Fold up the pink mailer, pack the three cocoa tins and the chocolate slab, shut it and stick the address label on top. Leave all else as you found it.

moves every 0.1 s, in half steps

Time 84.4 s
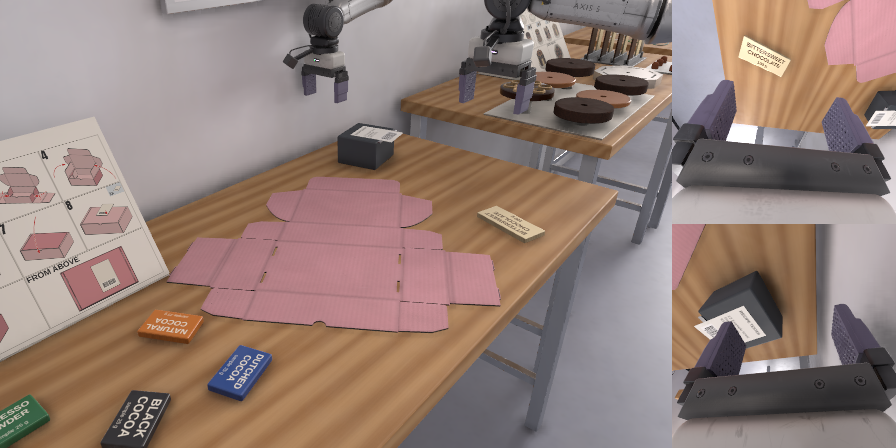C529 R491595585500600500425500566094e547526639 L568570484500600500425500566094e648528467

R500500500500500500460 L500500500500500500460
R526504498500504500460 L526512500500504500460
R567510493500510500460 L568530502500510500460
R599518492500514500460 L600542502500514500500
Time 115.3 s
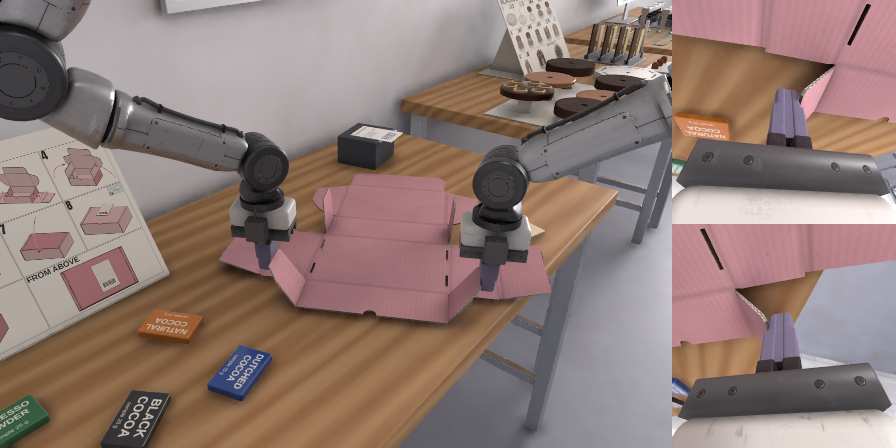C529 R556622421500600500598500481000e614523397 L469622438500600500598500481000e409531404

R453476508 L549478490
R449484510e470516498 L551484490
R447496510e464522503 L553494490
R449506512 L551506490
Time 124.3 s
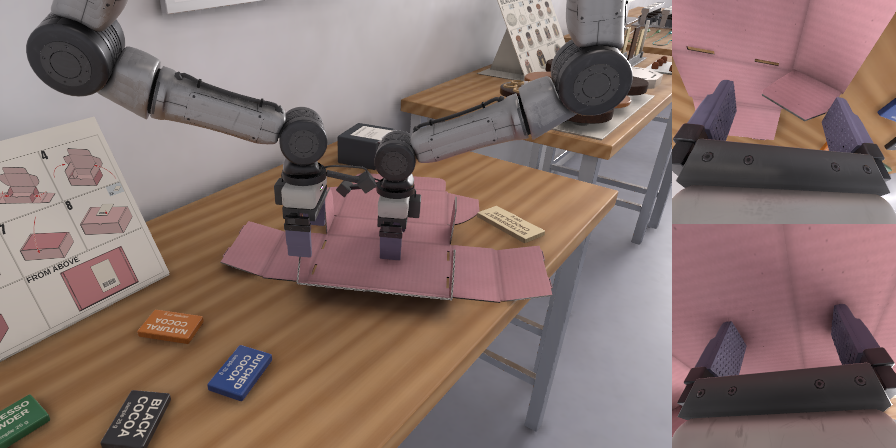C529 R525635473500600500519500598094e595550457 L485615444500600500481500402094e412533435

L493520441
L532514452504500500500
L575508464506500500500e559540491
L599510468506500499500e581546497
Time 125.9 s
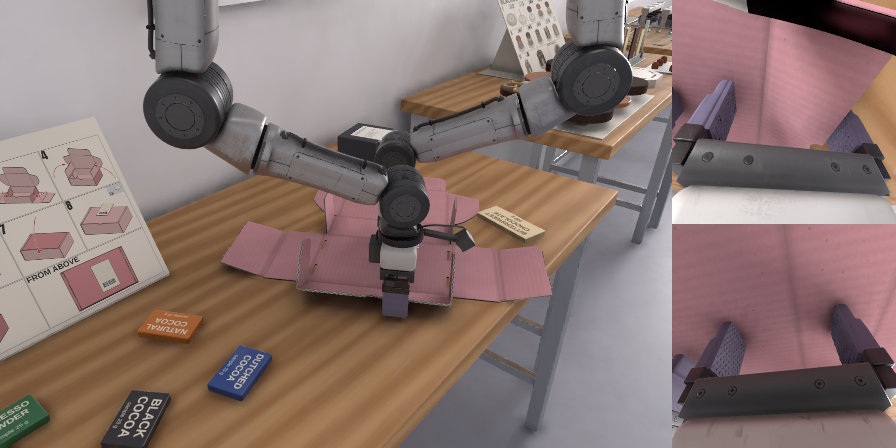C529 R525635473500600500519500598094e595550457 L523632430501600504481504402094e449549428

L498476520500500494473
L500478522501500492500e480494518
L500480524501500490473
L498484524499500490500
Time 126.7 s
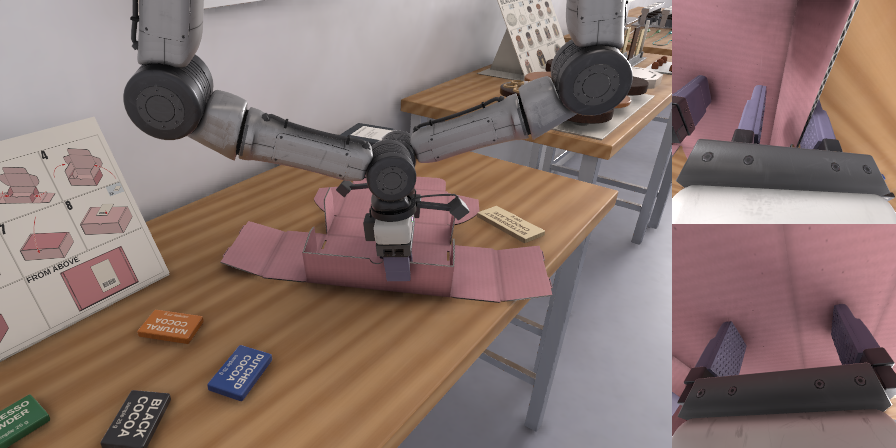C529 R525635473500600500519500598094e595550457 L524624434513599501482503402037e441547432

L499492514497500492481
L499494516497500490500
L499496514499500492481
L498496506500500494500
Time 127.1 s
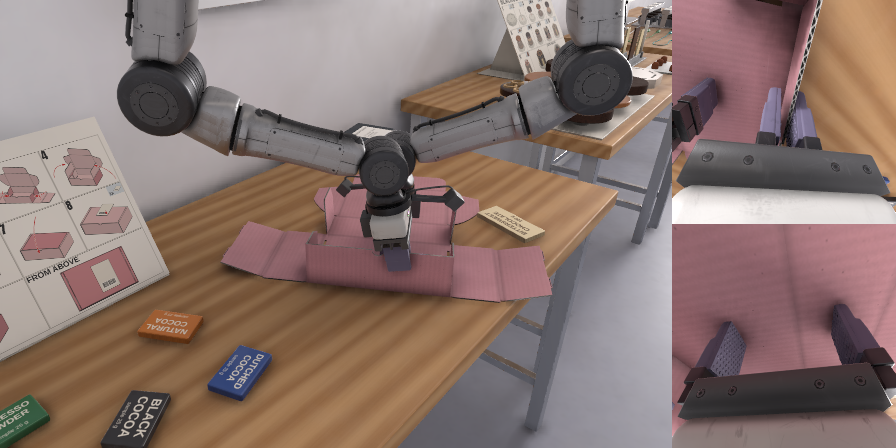C529 R525635473500600500519500598094e595550457 L524623436519598499481502402010e439546433

L496498504
L496498504504500498500
L496498502
L496498502504500498500
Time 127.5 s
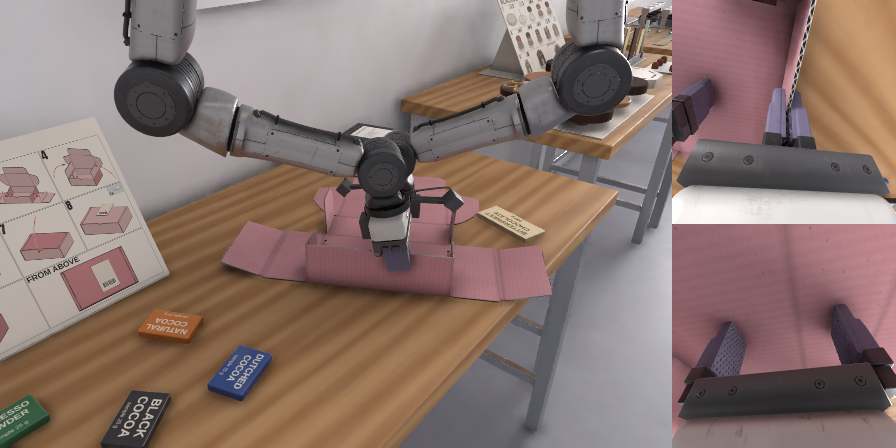C529 R525635473500600500519500598093e595550457 L524623435521598499481503402003e439546432

hold
hold
hold
R513490515 L496502504
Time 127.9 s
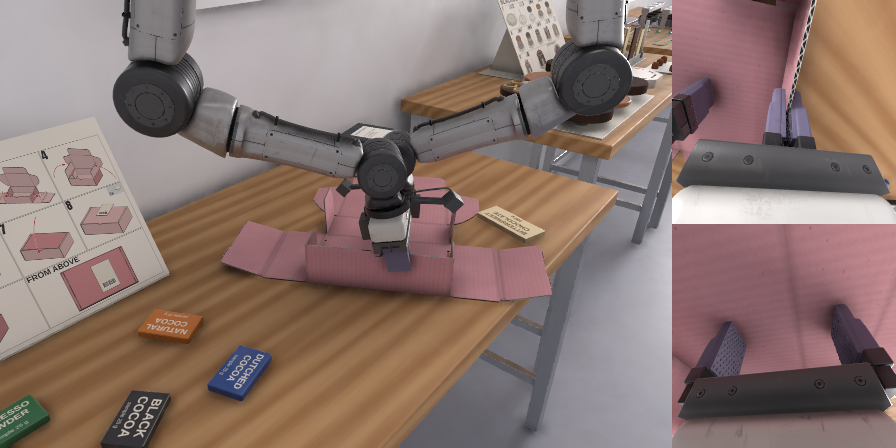C529 R525634473500600500519500598093e595550457 L524623435521598500481504402003e438546432

R525464532 L496506504
R547456544
R565466541
R578480529e573474520
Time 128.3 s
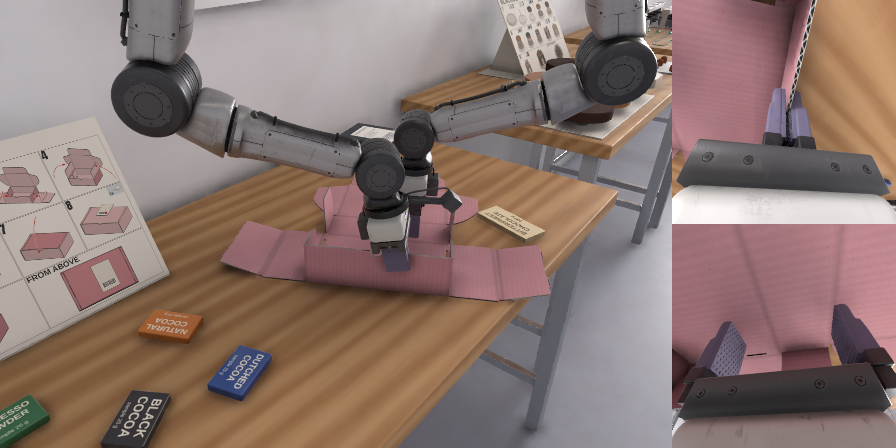C529 R536627481500600500519500598094e605547461 L523623435521598501481505402003e438546432

R583488515
R586496499
R579498488
R547500484
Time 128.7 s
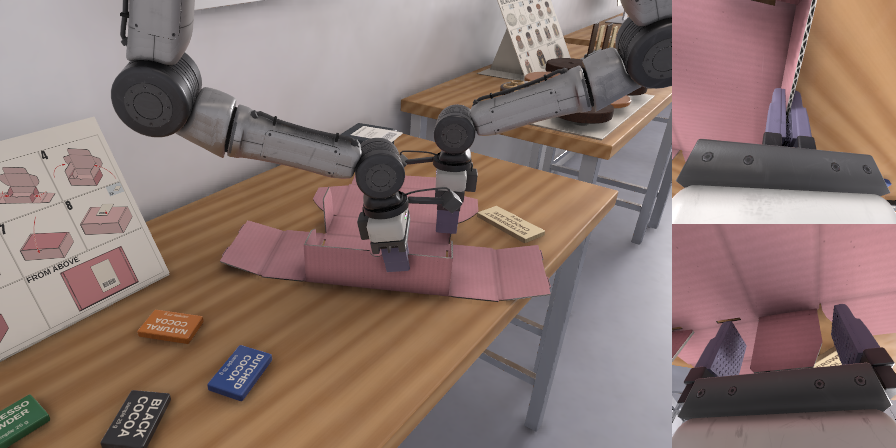C529 R553626481500600500519500598094e621540461 L523623435521598501481505402003e438546432

R513500485
R495502486 L500506502
R497500484
R497490484
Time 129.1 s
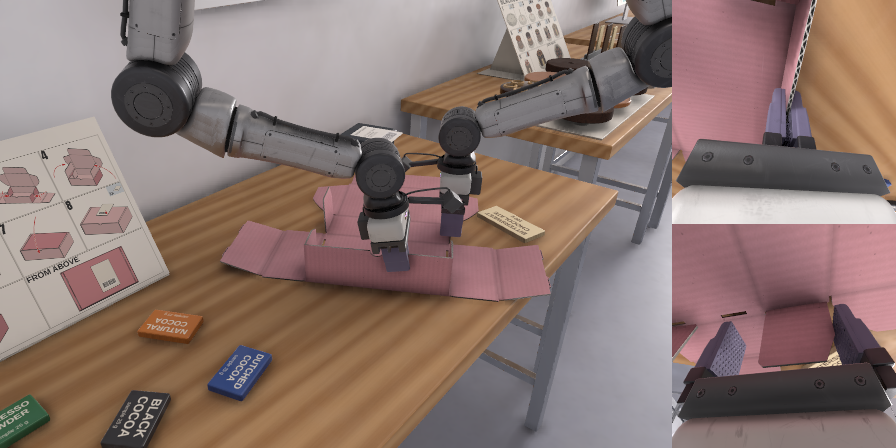C529 R553625478500600500519500598094e622540459 L523623435521598500481505402003e438546432

R498478480
R496476476
R496478472
R493480467
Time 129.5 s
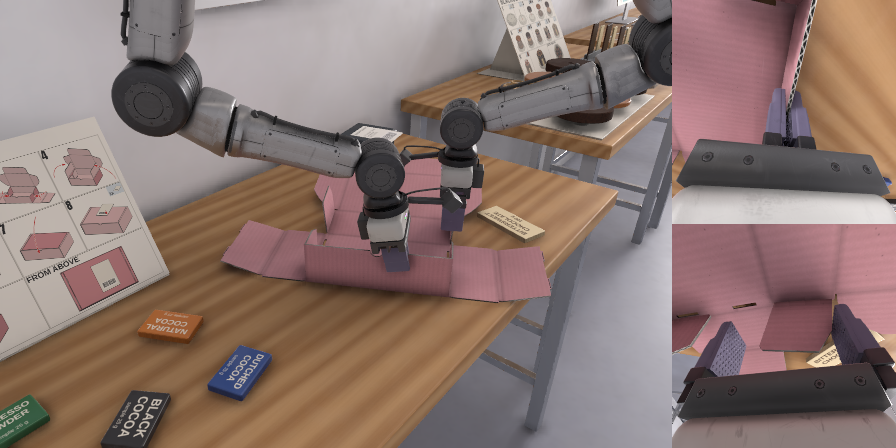C529 R552620474500600501519499598094e624539458 L523623435521598500480504402003e438546432

R493480465498500500495
R493484461
R493488459496500502487
R492492457
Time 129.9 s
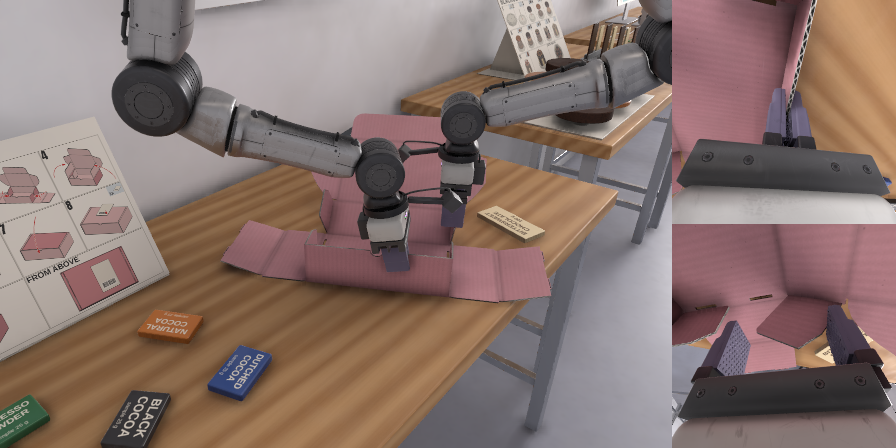C529 R551616469500600502519498598083e625538454 L523623435521598500480504402003e438546432

R494494455496500500491
R493498457
R493504459496500502496
R493508459
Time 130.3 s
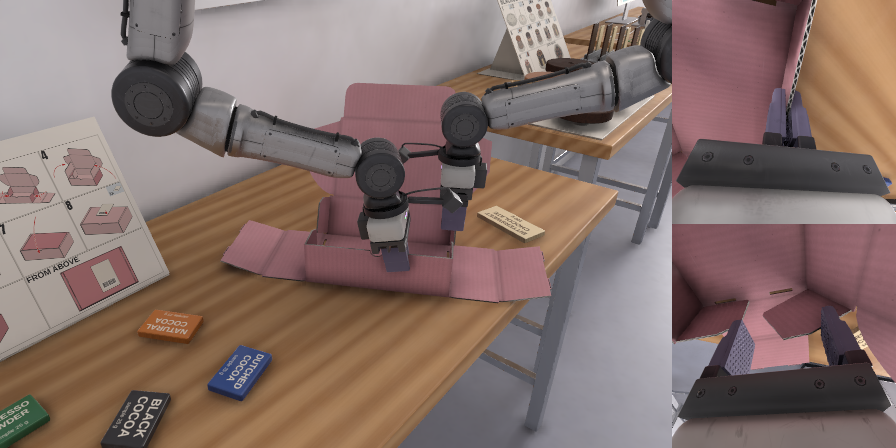C529 R550614461500600502519498598072e625538450 L523623435521598500480504402003e438546432

R493512459
R495516461494500500500
R497518468
R499516482
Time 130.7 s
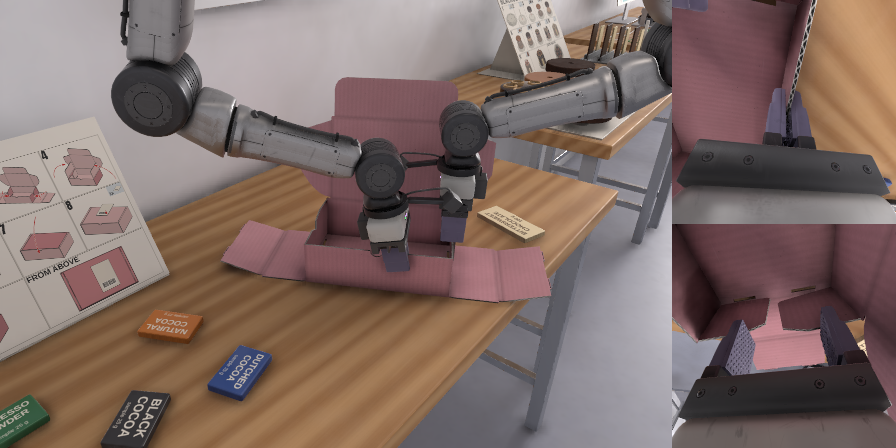C529 R548616455500600501519499598071e624539446 L523623435521598500480504402003e438546432

R500512494
hold
hold
L500504504500498500521
L500502502
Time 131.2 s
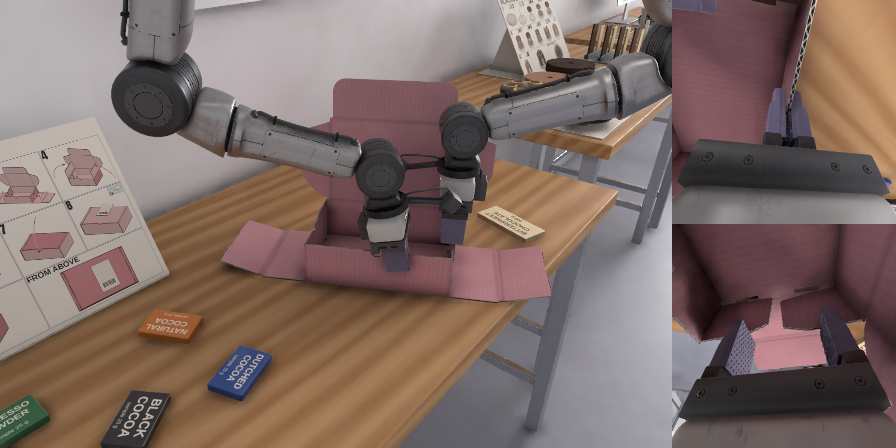C529 R548616454500600501519499598071e623539445 L523623435521598500480504402003e438546432

L500500502
L498492502
L484458503500494500500
L465428507500490502500
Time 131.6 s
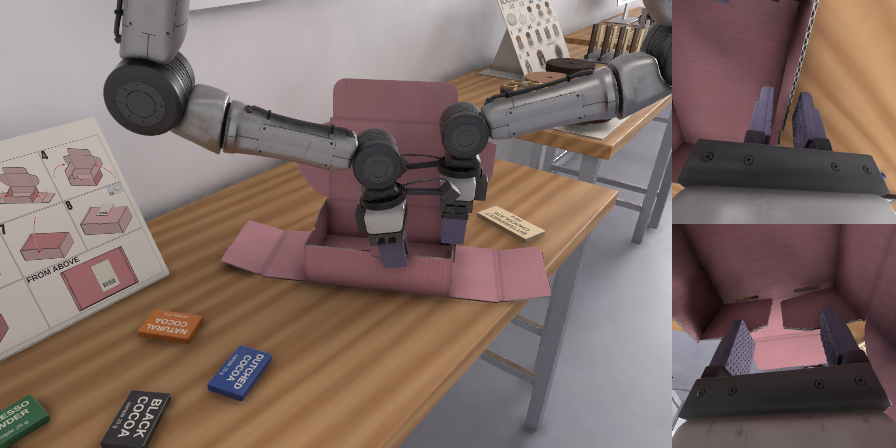C529 R548616454500600501519499598072e623539446 L521617435521598501483504402024e436546431

L444440519500480504500
L433470529500468504500
L427490532500464506500e445478483
L427498530500464506540e451478484
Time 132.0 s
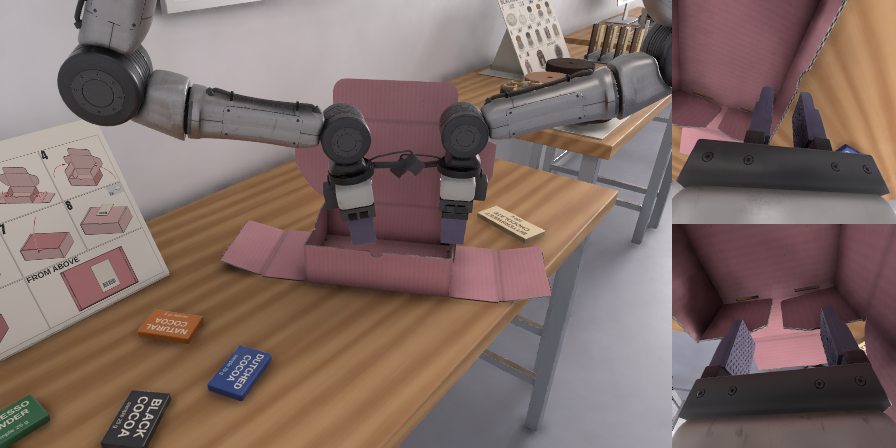C529 R548616454500600500519500598071e623539446 L509610440517598504502503400024e423541428

R502508502 L429502532500464506540e457478482
L429502530500464506540e459478481
L429502532500464506540
L429502532500464506540
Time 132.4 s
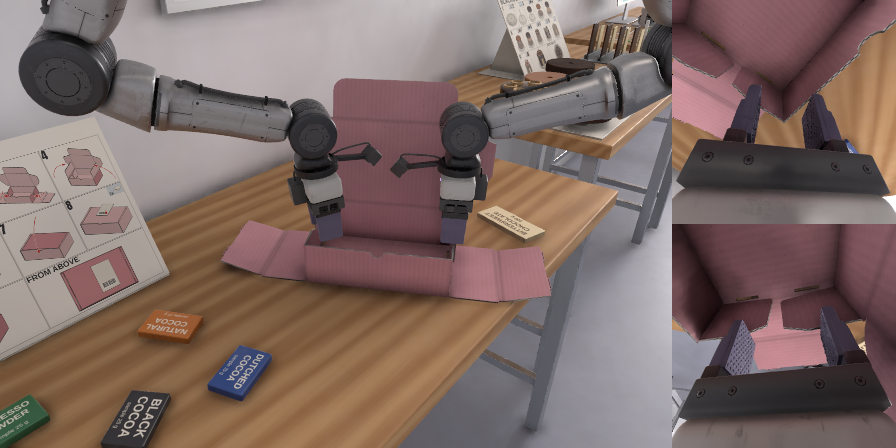C529 R548616454500600500519500598072e624539446 L492611448511599507532504405050e414536424

L429502530499464508540
L429502530499464508539
L429502530501464506500
L429502530501464506500
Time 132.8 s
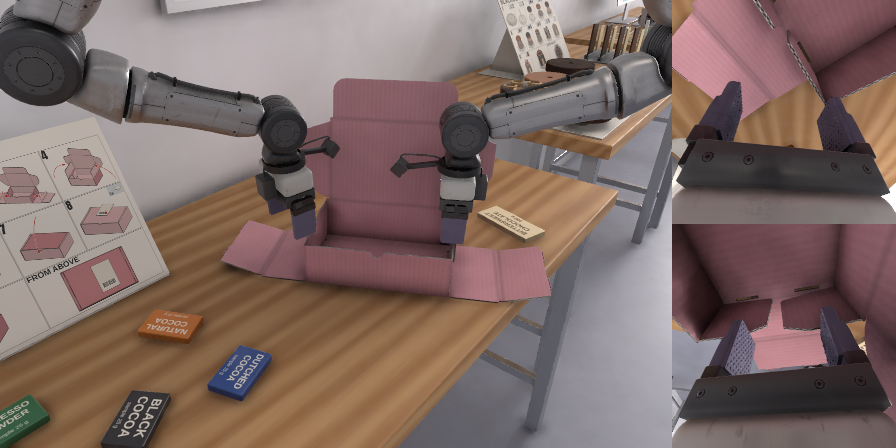C529 R548616454500600500519500598072e624539446 L476611454504599510556506417086e407532420

L429502530500464506500
L431502530500464506500
L431502530500464506500
L431504530500464506500e480482500
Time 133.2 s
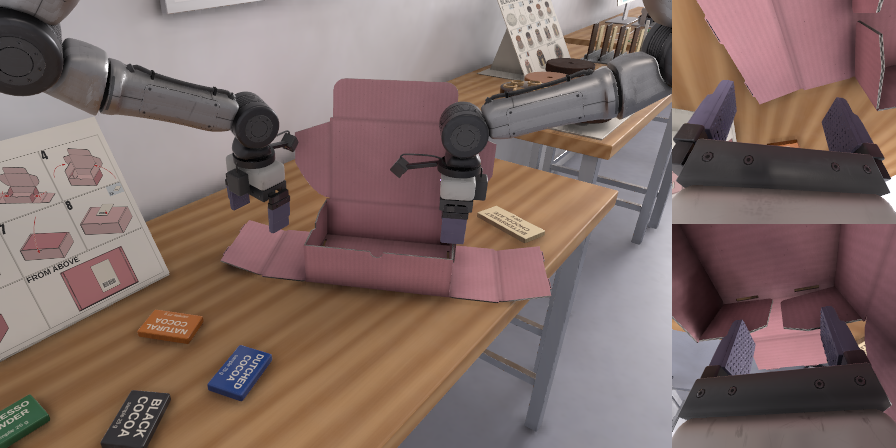C529 R548616454500600500519500598072e624539446 L461611460497600509576508436094e402527418

L427510532500464506500
L429518530500464506500
L429526528499464508500
L429532530499464508500
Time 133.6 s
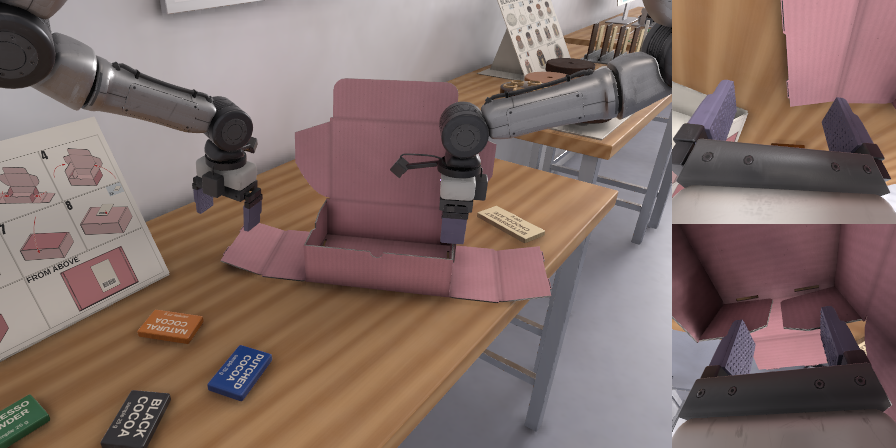C529 R548616454500600500519500598072e624539446 L446616467490599506590512458094e400525418

L429538530500464506500
L433546529500466506500
L450566522500474504500
L469578513502484502500
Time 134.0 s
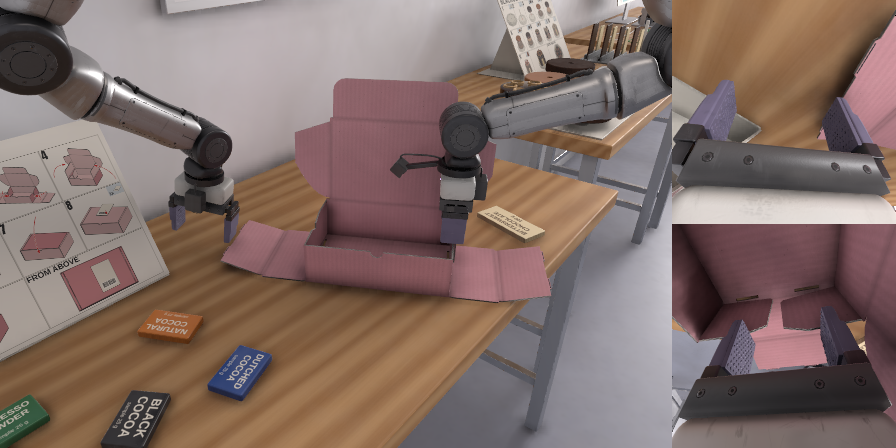C529 R548616454500600500519500598072e624539446 L433628472485599503597515479094e403528421

L486554505502492502500
L496518502
hold
hold
L510500497
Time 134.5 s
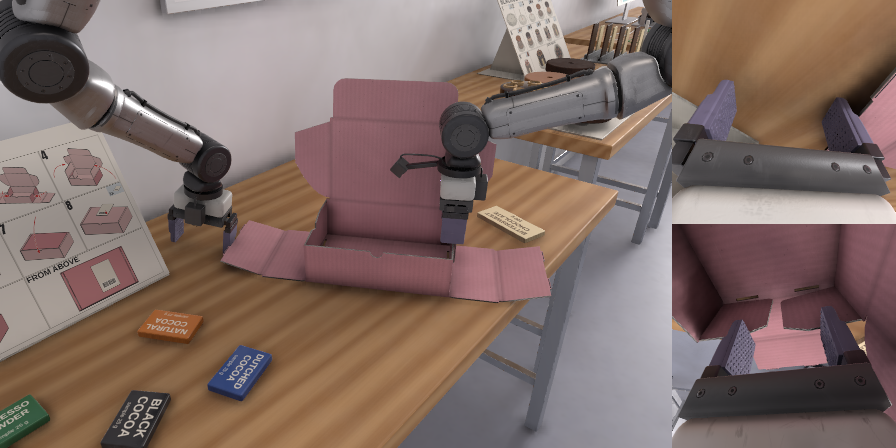C529 R548616454500600500519500598072e624539446 L432633473485599503597516482094e406531422

L520498496498500498500
L524492496497500488500
L522484496496500476500e480482504
L528482496494500469500e478480504
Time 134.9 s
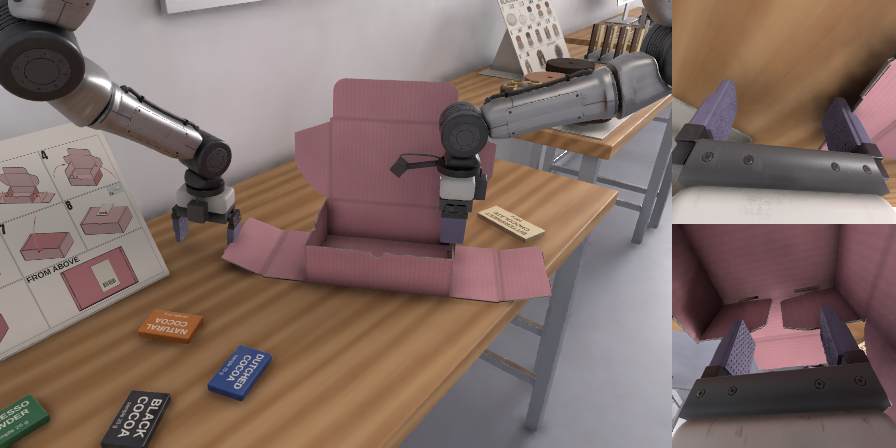C529 R548616454500600500519500598071e624539446 L435631472493600501598507481093e405529422

L531484494494500469500
L535484495494500471500
L537484495494500473500
L541486493496500474500
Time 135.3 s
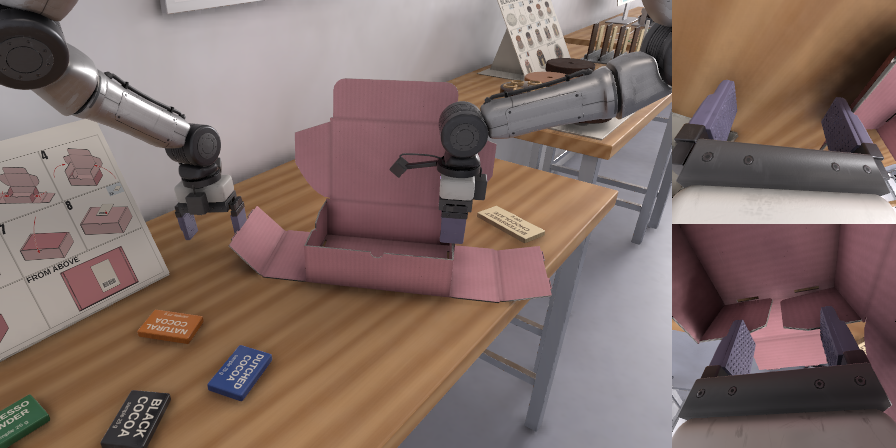C529 R548616454500600500519500598071e624539446 L441627471513599497597486481093e401526422

L543486493496498474500
L543486492496498476500
L541486493496500480500
L539488493497500486500
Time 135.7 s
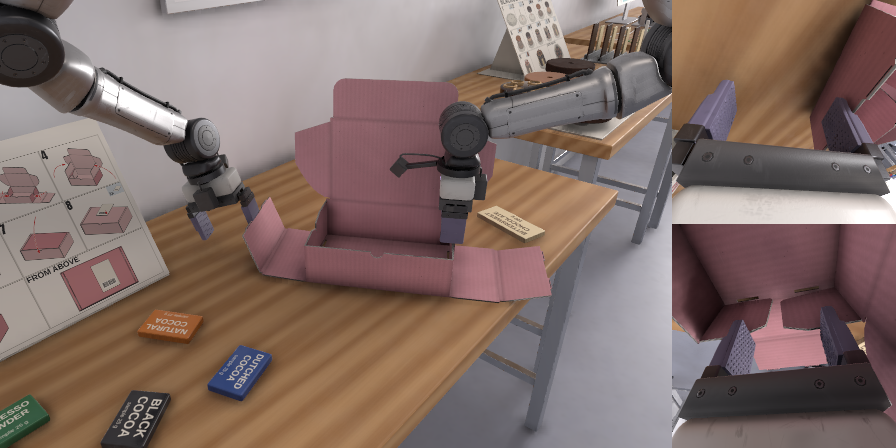C529 R548616454500600500519500598071e624539446 L449624469530595494593469482093e401526422

L539488493499500490500
L539490493499498490500
L539492493499498492500
L539494493499500492500
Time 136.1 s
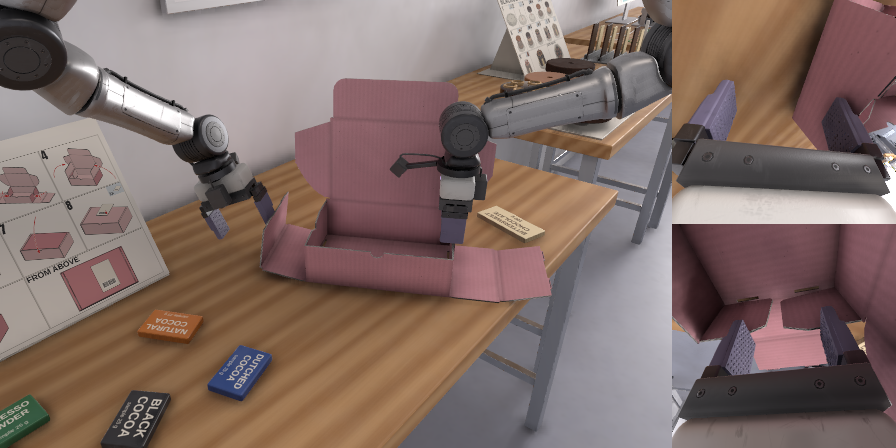C529 R548616454500600500519500598071e624539446 L457621468537593493591462483093e402527421

L539494493499500492500
L539494493499500492500
L541494493497500490500
L543494493497500490500
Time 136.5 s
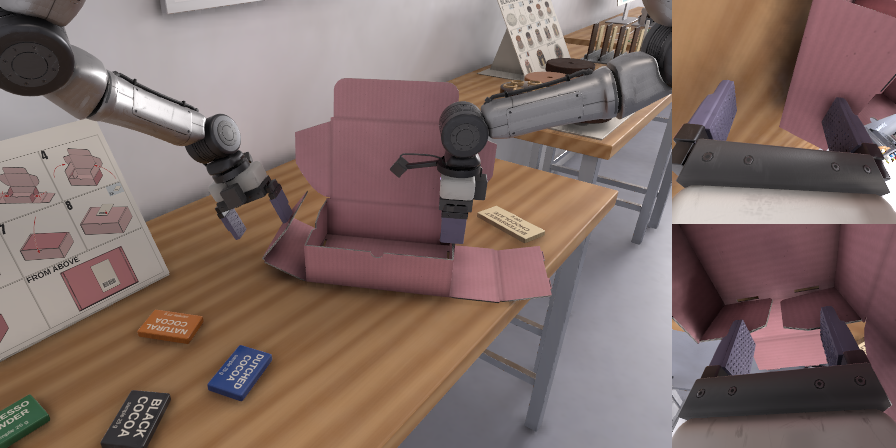C529 R548616454500600500519500598071e624539446 L465620466543590491588456483093e404528421

L543494493499500492495
L543494492499498492500
L543496492499498494484
L541500491
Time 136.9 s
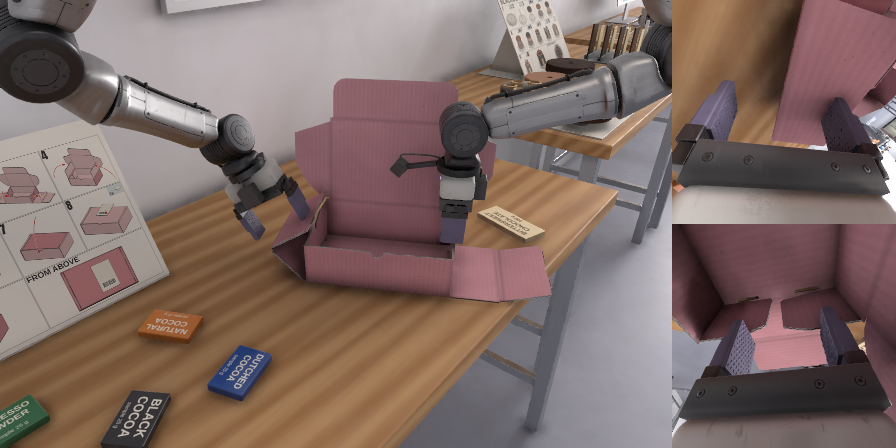C529 R548616454500600500519500598071e624539446 L474619464549587491585451484087e406531420

L541502493500500498477
L539500493
L539498493500500500492
L537496493
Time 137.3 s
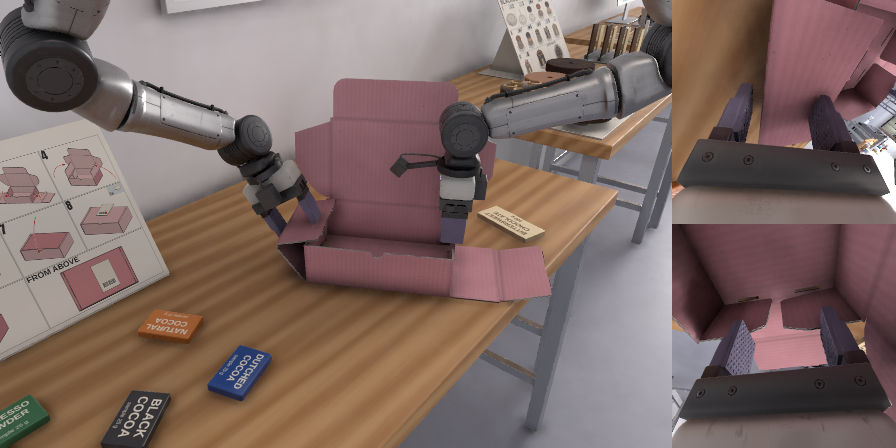C529 R548616454500600500519500598071e624539446 L482618463549586491585450484061e410534420

L535496493500500502500
L535496493501500508500
L535498491503500516500e522514504
L539498491504500520500e528518502
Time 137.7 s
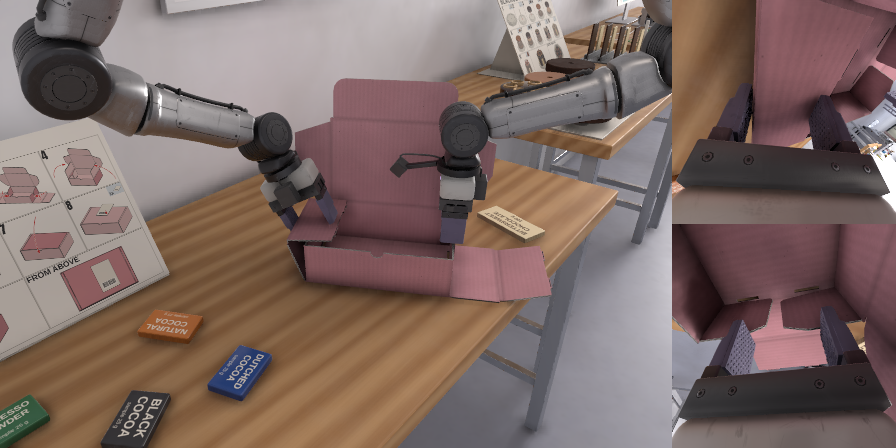C529 R548616454500600500519500598071e624539446 L488617462546589491587454484062e414536420

L535500493504500522497
L522508496506500529500
L508518499507500535500
L502524500509500537492
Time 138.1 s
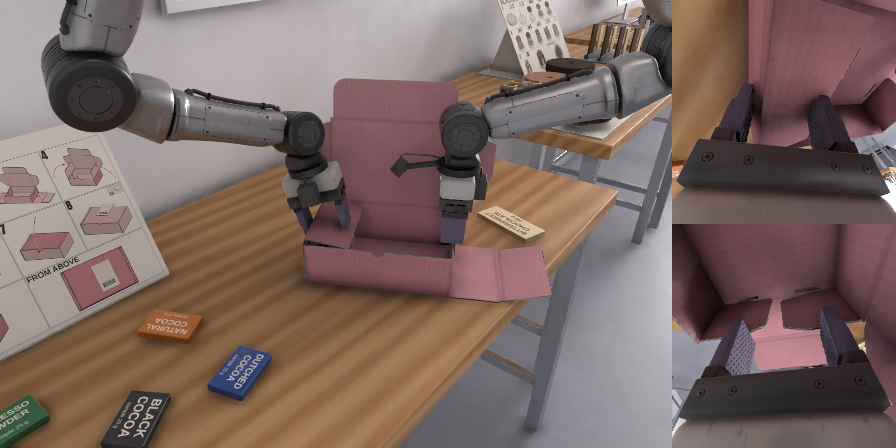C529 R548616454500600500519500598071e624539446 L494619461524597495595475482059e422541420

L500528500507500537480
L500534500506500531500
L502536498504500520490
L498536498503498510490
